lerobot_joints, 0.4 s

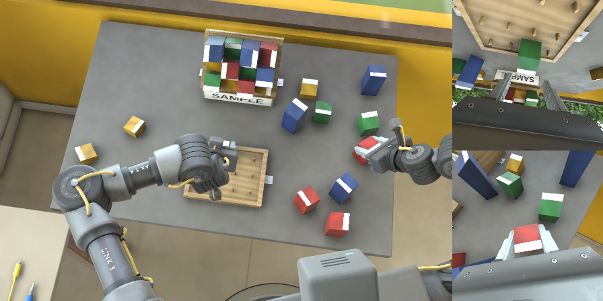R joints 26 61 -34 127 -59 -39 -81, 491 -322 62, 60 23 -77, 36 -93 0, 43. L joints 78 22 -89 112 -71 -49 147, 567 63 106, 61 -23 -75, 39 92 3, 63. Torso joints 703. Base. Camera 60 156 1366, 36 -8 -93, -23 -97 0
{"right_j1.pos": 25.7, "right_j2.pos": 60.5, "right_j3.pos": -33.9, "right_j4.pos": 126.5, "right_j5.pos": -58.8, "right_j6.pos": -39.0, "right_j7.pos": -80.7, "right_grip.pos": 39, "left_j1.pos": 78.4, "left_j2.pos": 21.6, "left_j3.pos": -89.0, "left_j4.pos": 112.3, "left_j5.pos": -71.3, "left_j6.pos": -48.7, "left_j7.pos": 146.7, "left_grip.pos": 57, "t1.pos": 703.1, "forward.pos": 0.0, "left.pos": 0.0, "turn_left.pos": 0.0}

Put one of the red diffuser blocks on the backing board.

{"right_j1.pos": 27.7, "right_j2.pos": 60.5, "right_j3.pos": -34.3, "right_j4.pos": 127.4, "right_j5.pos": -61.2, "right_j6.pos": -38.9, "right_j7.pos": -78.1, "right_grip.pos": 24, "left_j1.pos": 85.5, "left_j2.pos": 27.1, "left_j3.pos": -94.8, "left_j4.pos": 115.0, "left_j5.pos": -69.4, "left_j6.pos": -45.1, "left_j7.pos": 125.1, "left_grip.pos": 64, "t1.pos": 703.3, "forward.pos": 0.0, "left.pos": 0.0, "turn_left.pos": 0.0}
